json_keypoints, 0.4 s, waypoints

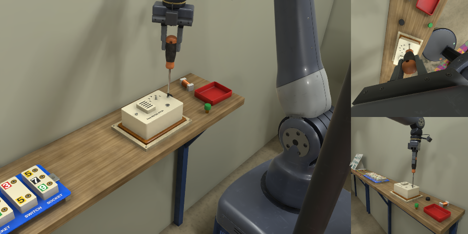R 542 1 252, -1 4 -100, -73 -68 -2, 31. Base. Camera -242 671 720, 61 -55 -57, -64 -76 4
{"arm": {"points": [542.5, -3.2, 372.2, 560.5, 18.5, 252.8, 523.2, -16.1, 251.8]}, "base": [0.0, 0.0, 0.000]}

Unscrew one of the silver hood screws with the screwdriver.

{"arm": {"points": [543.7, -1.5, 371.3, 556.1, 17.6, 251.7, 529.3, -14.2, 251.1]}, "base": [-0.2, 0.0, 0.000]}
